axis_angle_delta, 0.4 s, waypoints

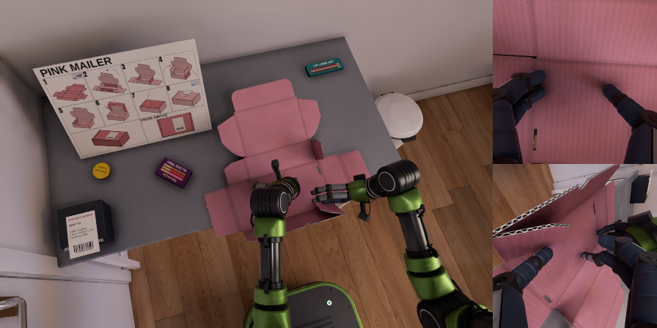R 484 -68 825, 19 78 -60, 14 58 80, 56, tips 0 -37 146, 12 36 146, -12 37 146. L 576 53 782, 43 5 -90, 0 -100 -5, 71, tips 0 44 145, 12 -43 146, -12 -45 146. Base. Camera 319 258 1770, 32 -14 -94, -28 -96 5

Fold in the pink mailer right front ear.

right position: 0.6 -6.8 0.8; rotation: 0.18 -0.06 -0.98 13.6; gripper: 3.2; thumb: 0.0 1.1 -0.1; index: 0.0 -1.3 0.0; middle: 0.0 -1.3 0.0
left position: -0.2 0.1 -1.0; rotation: 0.29 0.92 -0.25 0.8; gripper: 7.1; thumb: 0.0 0.0 0.0; index: 0.0 0.0 0.0; middle: 0.0 0.1 0.1
base: 0.0 0.0 0.0
